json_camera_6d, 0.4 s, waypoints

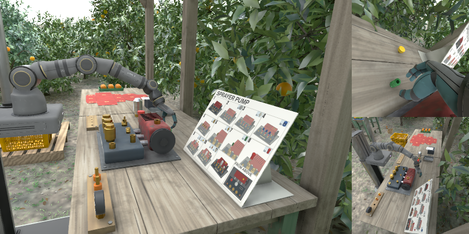R -36 43 1189, -3 96 26, 87 16 -47, 33, tips 12 17 104, 20 62 105, 5 62 105. Base. Camera 412, 3 -96 -27
{"arm": {"position": [-0.036, 0.043, 1.189], "rotation": [0.490, -0.216, 0.844, 0.871, 0.155, -0.466], "gripper": 0.033, "thumb": [0.012, 0.017, 0.104], "index": [0.020, 0.062, 0.105], "middle": [0.005, 0.062, 0.105]}, "base": [0.000, 0.000, 0.000]}

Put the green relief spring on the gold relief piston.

{"arm": {"position": [-0.028, 0.066, 1.210], "rotation": [0.491, -0.224, 0.842, 0.871, 0.156, -0.466], "gripper": 0.033, "thumb": [0.013, 0.016, 0.104], "index": [0.020, 0.063, 0.105], "middle": [0.005, 0.062, 0.105]}, "base": [0.000, 0.000, 0.000]}
